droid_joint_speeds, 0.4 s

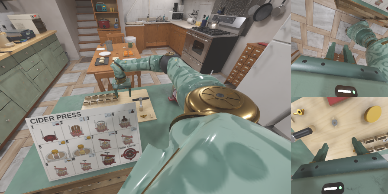R joints 84 59 -94 74 -118 91 39, 509 -446 115, 0 2 -100, 78 63 1, 76. L joints 122 59 -96 119 153 -122 61, 376 263 350, 0 0 -100, -66 -75 0, 26. Torso joints 396. Base. Head -58 42. Camera 92 -71 589, 40 -63 -67, -84 -54 0

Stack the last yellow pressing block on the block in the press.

[-0.07, -0.73, 0.03, -0.53, -0.04, -0.02, 0.22, 0.31, 0.00, 0.00, 0.00, 0.00, 0.00, 0.00, 0.00, 0.76, 0.000, 0.000, 0.000, 0.000, 0.00, 0.00]
